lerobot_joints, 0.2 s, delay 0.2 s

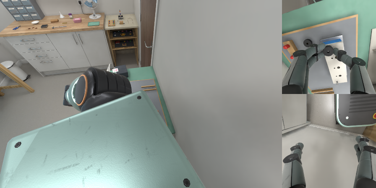R joints -6 2 32 0 -24 -88, 184 -265 628, 3 -4 -100, 2 100 -4, 126, tips 0 -75 146, 12 74 147, -12 74 147. L joints -40 41 121 31 -75 -13, 225 360 936, 0 0 -100, -84 55 0, 17, tips 0 18 145, 12 -16 146, -12 -17 146. Torso joints 930. Base. Head 65 54. Camera 82 68 1682, 25 53 -81, 90 -43 0
{"right_j1.pos": -6.3, "right_j2.pos": 1.9, "right_j3.pos": 32.4, "right_j4.pos": -0.4, "right_j5.pos": -24.2, "right_j6.pos": -88.2, "right_grip.pos": 100, "right_thumb_x.pos": 0.0, "right_thumb_y.pos": -74.9, "right_thumb_z.pos": 145.6, "right_index_x.pos": 11.5, "right_index_y.pos": 73.6, "right_index_z.pos": 146.7, "right_middle_x.pos": -11.5, "right_middle_y.pos": 73.6, "right_middle_z.pos": 146.7, "left_j1.pos": -39.8, "left_j2.pos": 41.1, "left_j3.pos": 121.0, "left_j4.pos": 31.3, "left_j5.pos": -75.3, "left_j6.pos": -12.9, "left_grip.pos": 13, "left_thumb_x.pos": 0.0, "left_thumb_y.pos": 17.5, "left_thumb_z.pos": 144.8, "left_index_x.pos": 11.5, "left_index_y.pos": -16.4, "left_index_z.pos": 145.9, "left_middle_x.pos": -11.5, "left_middle_y.pos": -16.6, "left_middle_z.pos": 146.1, "t1.pos": 930.3, "forward.pos": 0.0, "left.pos": 0.0, "turn_left.pos": 0.0, "pan.pos": 64.7, "tilt.pos": 54.0}

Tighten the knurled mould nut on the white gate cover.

{"right_j1.pos": -6.3, "right_j2.pos": 1.9, "right_j3.pos": 32.4, "right_j4.pos": -0.4, "right_j5.pos": -24.2, "right_j6.pos": -88.3, "right_grip.pos": 100, "right_thumb_x.pos": 0.0, "right_thumb_y.pos": -74.9, "right_thumb_z.pos": 145.6, "right_index_x.pos": 11.5, "right_index_y.pos": 73.6, "right_index_z.pos": 146.8, "right_middle_x.pos": -11.5, "right_middle_y.pos": 73.6, "right_middle_z.pos": 146.8, "left_j1.pos": -39.8, "left_j2.pos": 41.2, "left_j3.pos": 121.0, "left_j4.pos": 31.2, "left_j5.pos": -75.3, "left_j6.pos": -54.8, "left_grip.pos": 2, "left_thumb_x.pos": 0.0, "left_thumb_y.pos": -1.9, "left_thumb_z.pos": 135.8, "left_index_x.pos": 11.5, "left_index_y.pos": -1.9, "left_index_z.pos": 139.9, "left_middle_x.pos": -11.5, "left_middle_y.pos": -0.9, "left_middle_z.pos": 140.2, "t1.pos": 930.3, "forward.pos": 0.0, "left.pos": -0.1, "turn_left.pos": 0.0, "pan.pos": 64.7, "tilt.pos": 54.0}
